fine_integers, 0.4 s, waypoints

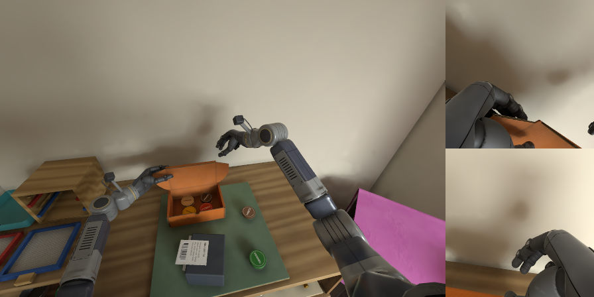R 676 -118 251, 14 64 -75, 99 -11 9, 31, tips 15 24 124, 23 70 125, 6 70 125, -10 40 66, -21 40 59. L 670 90 173, 8 -100 -1, -99 -8 7, 26, tips 15 -25 124, 21 -67 126, 4 -66 125, -12 -65 121, -28 -69 109. Base. Camera 122 -18 644, 81 -16 -56, -19 -98 0
67644,-11802,25051,-19176,-17806,-8019,3135,1532,2352,12366,2335,7018,12519,628,6957,12514,-993,4017,6624,-2128,3956,5906,67015,9037,17331,13074,-11159,12128,2618,1470,-2519,12402,2050,-6679,12619,400,-6596,12496,-1242,-6459,12096,-2814,-6859,10881,0,0,0

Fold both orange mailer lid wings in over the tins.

67572,-16703,18307,-17328,-15439,-9487,3162,1535,2352,12467,2335,7035,12586,627,7015,12581,-994,4074,6507,-2169,3957,5844,66748,11768,17072,15228,-12867,11328,2616,1477,-2625,12461,2047,-6727,12516,402,-6697,12500,-1296,-6805,12147,-2768,-7030,10882,-1,-6,1
